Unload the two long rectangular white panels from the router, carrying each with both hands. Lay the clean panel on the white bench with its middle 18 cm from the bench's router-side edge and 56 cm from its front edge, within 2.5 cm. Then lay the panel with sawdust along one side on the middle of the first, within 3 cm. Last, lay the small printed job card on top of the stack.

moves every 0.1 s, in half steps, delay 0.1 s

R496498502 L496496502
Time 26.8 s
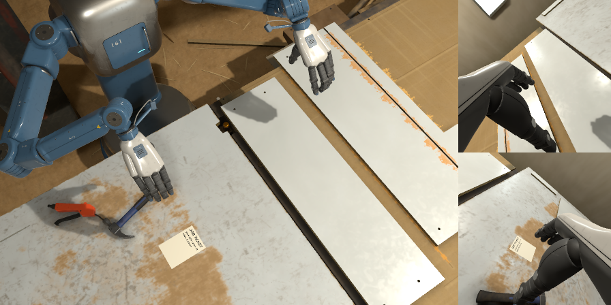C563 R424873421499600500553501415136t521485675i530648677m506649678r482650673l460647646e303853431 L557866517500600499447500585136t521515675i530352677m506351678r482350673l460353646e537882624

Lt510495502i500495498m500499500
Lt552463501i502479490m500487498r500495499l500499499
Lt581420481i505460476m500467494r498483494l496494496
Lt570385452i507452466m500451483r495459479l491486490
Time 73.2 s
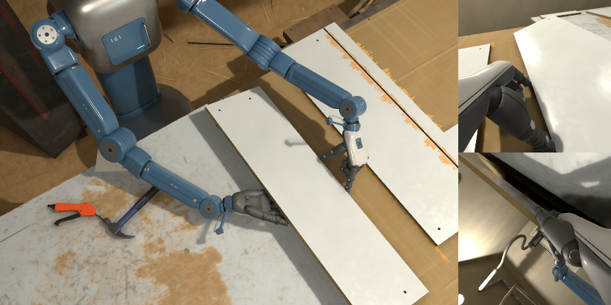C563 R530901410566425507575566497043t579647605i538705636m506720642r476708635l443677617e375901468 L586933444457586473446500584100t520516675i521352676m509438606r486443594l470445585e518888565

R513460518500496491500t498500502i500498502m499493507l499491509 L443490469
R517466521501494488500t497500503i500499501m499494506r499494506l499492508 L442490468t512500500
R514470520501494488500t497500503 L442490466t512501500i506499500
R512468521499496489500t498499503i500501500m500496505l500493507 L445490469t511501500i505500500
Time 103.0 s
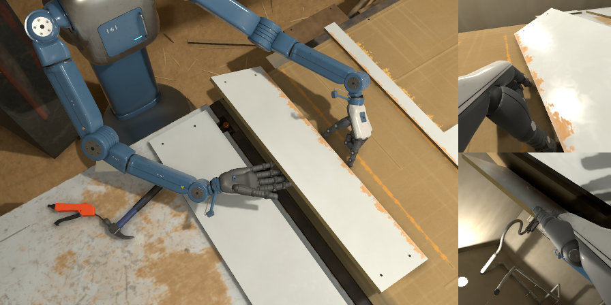C563 R517888429557418510581558509040t579648605i539698643m506720642r475708635l444673623e358903472 L594932473456586473447500585098t521515675i521354677m508438606r486443594l470445585e521885586

R504478505m500496505r501493508l500497503 L459496480
R505480506504500489500i498498502m500495505r501493508l500498502 L455494475
R506482508504498489500i498499501m500497503r501493508 L445494469t506500501i505498500
R507482510506498488500i498500500m499497503r500493508l499499501 L439496465t510500501
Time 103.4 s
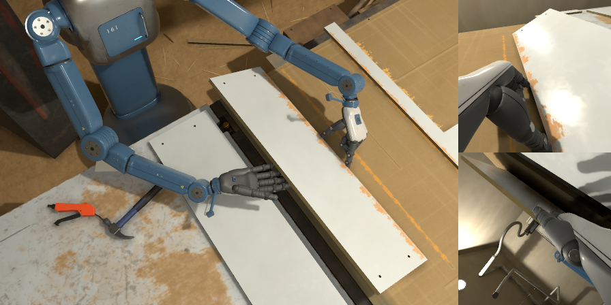C563 R518890429560420510579560508040t579648605i538698643m507719644r477707637l444673623e357903471 L588933469457586472445500584099t513516674i515352675m508438606r486443594l470445585e518890588

R506484508505498491500i498501499m499496504r499493508 L435496460t513500501
R507486510504498494500i499501499m498496505r498492509l499499501 L437494461t515500501i509499501
R509488509504498494500i499501499m498495505 L439494465t516499501i510499501
R514488515503498492500i500501499m498495506r497491510 L443494469t516499501i510499501
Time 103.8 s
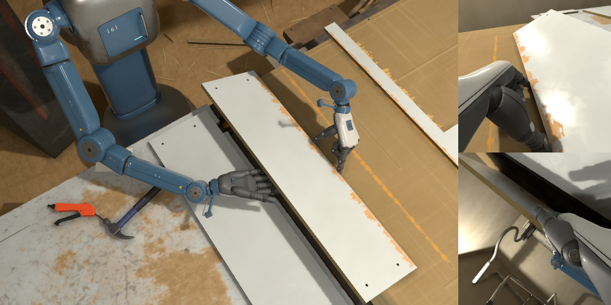C563 R517894428565425512575566506042t579648605i537702639m507719643r477708636l443676619e354901468 L578933463457586473446499584100t516516674i519351676m508438606r486443594l470445585e515894587

R518482518503498492500 L447492472t516499501i510500501
R518478520502496490500i500500501r497490511l500496505 L447492472t515499501
R516474519503496488500m498494507r497489511l500494507 L446490470t514499500
R517474521502496486500i500498502l500494507 L442490468t514499500
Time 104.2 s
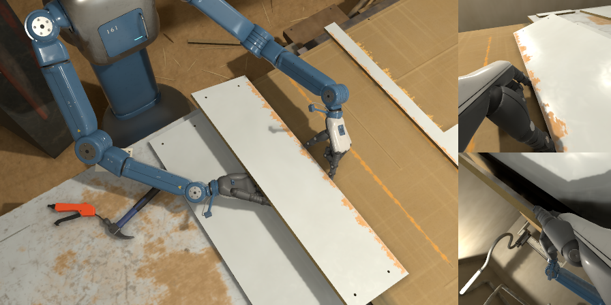C563 R519899428570430515570571502042t581648604i538705637m506718644r475707637l443676619e353900466 L572933459457586473446499584100t520515675i522350676m508438606r486443594l470445585e513896587

R517476523502494486500t498499503i500497503m499495505r498491509 L439490465t515499500
R516476519500494487500t498499503 L442490466t516497500i506502501
R513472518501496488500t497499503i500499500r499492509 L448488470t514497501
R515470522502496486500i500501499m500498503r500493507 L448490470t512497501
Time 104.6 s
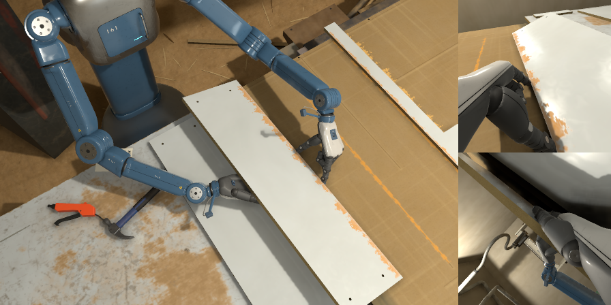C563 R520901430571432519569572500041t580647606i538702639m505716647r473704641l444673623e354899466 L563933454457586473446500584100t522515675i522351676m508438606r486443594l470445585e510899586

R511466515506496484500t497500501i500501498m500498502r500494506 L458490476497502504500t508497501
R505456511507496481500t499501500i500501499m500498503 L468490484495502504500
R506444513508498480500t498501500m500497503r500493507l499498502 L473490486t504497500i505502501
R506434513510498480500t499501500 L474490488495502504500t502497500
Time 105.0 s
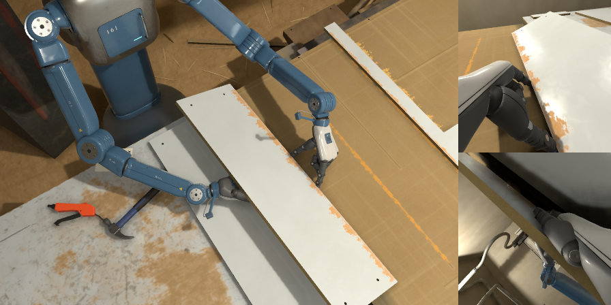C563 R519902430570431519570571501043t578648606i538704637m506719644r474706638l443674621e355900467 L559933451456585472446500584099t523514675i522350676m508438606r486443594l470445585e508901585

R506428513511498477500t499500500m500496504r501492509 L474488488495502504500t502497500i505503501
R506424513512496474500t501500500i500498502m500494507 L472490489494504505500t502497501
R505428511511496472500i500497504l500495506 L472492489495504504500t506498501i505505502
R507430510511496472500t502499501m499492510r500488513l500494507 L470492488495504507500t507499501i505507503
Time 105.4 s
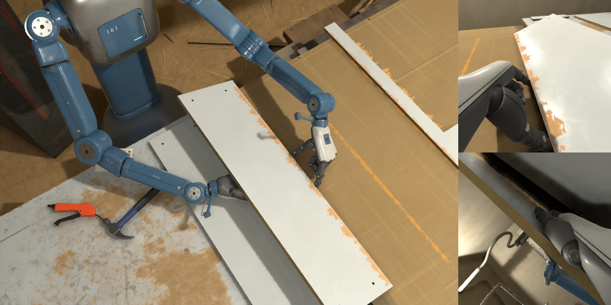C563 R517897429568429516572569502044t577649605i538707634m507722640r475709634l443676619e352901467 L556933449453583470445500584096t517512675i522351675m508438606r486443594l470445585e507902584

R507434510511494472500t502498501m499491511r500487514 L468484484491504513500i505509504
R504436509509494473500t502498502i500495506m499491510r500487514 L465476483487504519500t507500500i505510503
R504440509i500495506l499496504 L463468482485504520500i505510503
R503442510506494475500i499495506 L463466482485504520500t506500500i506509502
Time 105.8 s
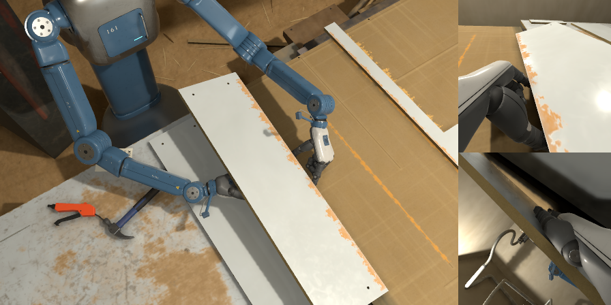C563 R515895428567427514574567503042t579648604i539705636m507718644r476705640l443672624e351901467 L553930447444575464445499584092t520511675i521358678m508438606r486443594l470445585e505903582

R504444509506494475500i499495506m499492508 L465470483484504521500i506507502
R506448508r499491509l501500500 L472476489486504518500t506500500i506506502
Rt499499503m499493507r499492508l500501499 L480486494491504509500i505505502
Rr499493507l500501498 Lt503500500i504506502
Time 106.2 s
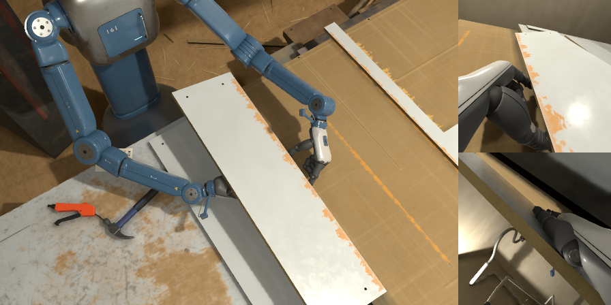C563 R514893427565425513575566505041t580647605i538703638m506716646r475703641l443671624e351902467 L549926444436565459445499584090t522511675i523361678m508438606r486443594l470445585e503904581

Rt499499502m499494506r499494507l500502498 Lt503500500i504507502
Ri500497503r499494506l500502498
Ri500497502m499494506r499494506l500502498
Li503506502
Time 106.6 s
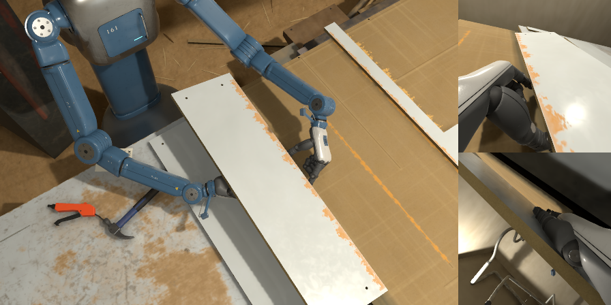C563 R514893427564424512576565505041t579647606i538703638m506716646r475704640l443674622e351902468 L549926444436564458445500583089t523510675i523362679m508438606r486443594l470445585e502905581

Rm499494507r500495506 L486492498
Ri499496504r500495506
Ri499495505m499494507 Li503505501
Rm499494507r500495505 Li503504501
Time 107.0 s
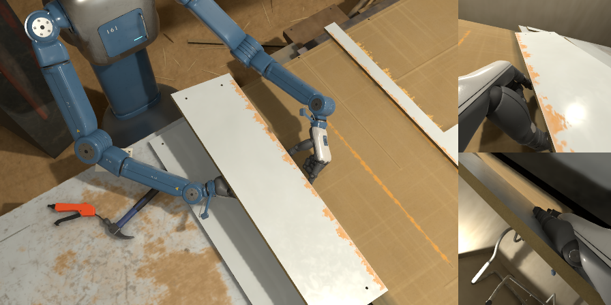C563 R514893427564424512576565505042t579647606i538703637m506717645r475705640l443674621e352903468 L549926444436564458445500583088t523510675i522363680m508438606r486443594l470445585e502905581

Rt499499501i499495506r500494506 Li503502501
Rm499495506r500496504 Li503500500
Rt500500501i498495506r500495505 Li503499500
Rt499500500i498497504 Li503498500
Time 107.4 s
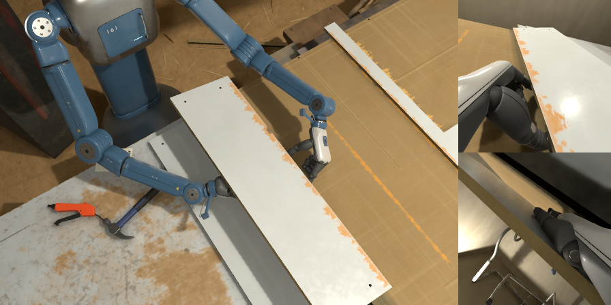C563 R514893427563423512577564506041t577647606i538702639m506717646r475705639l443675621e352903469 L549926444435564459446499584087t522510675i523365680m508438606r486443594l470445585e502905581

Rt499501500i499498503m500496504l501500501 Li502497500
Rt499500500i499499502 Li502498500
Rt501500500 Li502498499
Rt501500500i500498502l501497503 Li502498499
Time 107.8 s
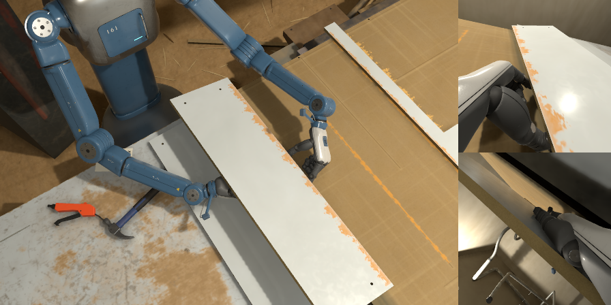C563 R514893427562422513578563506042t577648606i537704638m506718644r475706638l444676620e353903469 L549926444435564459446499584089t522510675i522362679m508438606r486443594l470445585e502905580

Rt502499500i500499501l500496504 Li502496499
Rm501495506l500497502
Rt501499501i500497503l499499500 L490488498
Rt498500501m501494506 Li502499500
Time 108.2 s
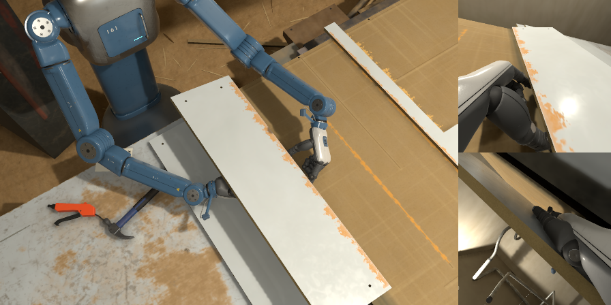C563 R514893427562422513578563506043t580647605i537704637m506718644r475706638l444674621e353903469 L548926444435564459447499585091t522510675i522359678m508438606r486443594l470445585e503904580

Rt500500501i500497503m500495505l500499501 Li502500500
Ri500497503m500494506
Rl500498502 Li502500500
Rr499494507
Rt500499501 Li501501500
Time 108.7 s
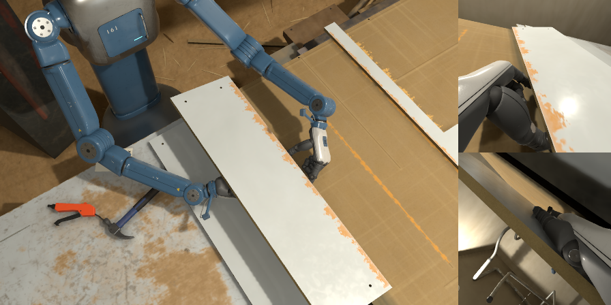C563 R514893427562422513578563506042t580647605i538703637m507718645r475706638l443673621e353903469 L548926444435564459446499584090t522510675i522360678m508438606r486443594l470445585e502905580

Rm499495506l500498503
Rt500499501
Ri500498503r499494506l500499502 Li502501501
Rt500499501l500501500
R505454511 Li502502501
R503454507t500500501i499497503l500501499 L488490494
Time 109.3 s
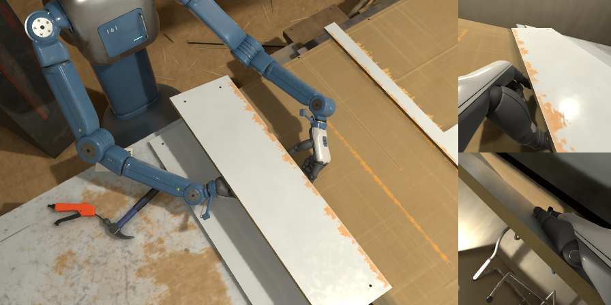C563 R515893427562422513578563506042t577648605i538704637m507718645r475706638l443675621e353903470 L548926444435564459446499584090t523510675i521361679m508438606r486443594l470445585e502905580

R498456501t499500501l501496504 L483490488
R482456482t501500501m499494506l501495505 L466490470
R463454460t501499501l500500499e511478481 L448488447i503500500
R443454436i500498503e500472471 L429490425
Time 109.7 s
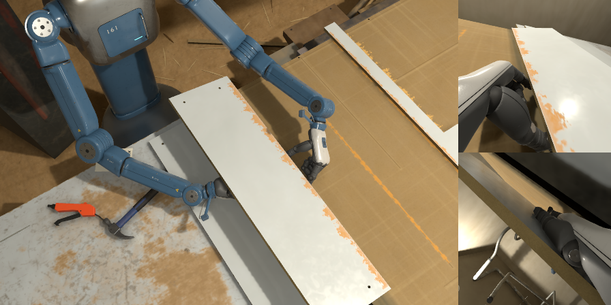C563 R513893425562422513578563506041t577648606i538703638m506717645r474705639l444673623e352903469 L547926442435564459446499584089t523510675i521363679m508438606r486443594l470445585e502905579

R433456424r500496504l500503496e496468469 L419488414
R435458425l500503495e502470472 L421488418
R445456435t502498502r500497504l499503494e510468475 L431488429
R453456447i500498502m499496505l499503494e518470478 L441488437
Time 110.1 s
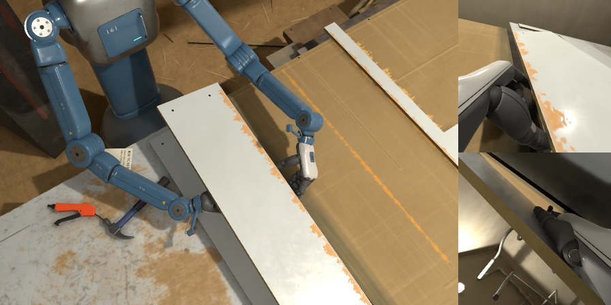C563 R499893410562422511578562506041t579648605i538704637m506717645r474704640l444672624e344899463 L533926426435564460446499584089t525510675i522362679m508438606r486443594l470445585e496905569

R457456452r500497503l499503493e522470481 L446488444i503501501
R466456461l499503493e528474484 L453488454i502502501
R478456473i499497503m499495505r500497504l499502495e532476489 L465486468
R494458492l500500501 L479488484503500492500
